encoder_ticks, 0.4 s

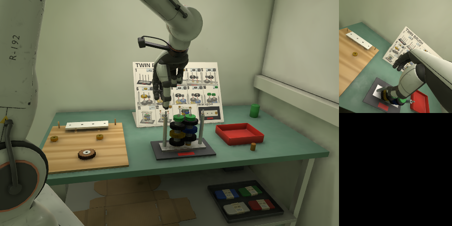R joints -7 10 104 24 55 -87, 602 184 192, 0 -1 -100, 54 84 0, 75, tips 21 19 177, 34 115 178, 9 115 178, -14 57 91, -30 56 84. Torso joints 470. Base. Camera 8 -399 459, 69 63 -36, 69 -72 5
1967,2159,3230,2317,2677,1063,75,21,19,177,34,115,178,9,115,178,-14,57,91,-30,56,84,470,0,0,2048

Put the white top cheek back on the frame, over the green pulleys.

1838,2144,3289,2341,2552,1194,75,21,18,177,34,115,178,9,115,177,-14,57,93,-30,56,84,470,0,0,2048
